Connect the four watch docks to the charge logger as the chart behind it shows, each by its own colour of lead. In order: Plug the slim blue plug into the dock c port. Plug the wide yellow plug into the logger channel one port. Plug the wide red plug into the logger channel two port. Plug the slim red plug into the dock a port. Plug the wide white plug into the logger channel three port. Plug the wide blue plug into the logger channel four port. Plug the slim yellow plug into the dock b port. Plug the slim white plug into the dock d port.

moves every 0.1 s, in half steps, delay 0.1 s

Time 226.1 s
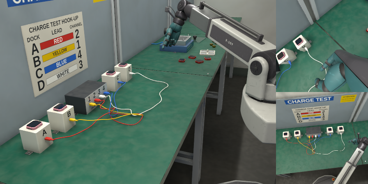C523 R530598628457560433483568571008t515528622i515567623m506536587r492531578l482532570e569557619

done
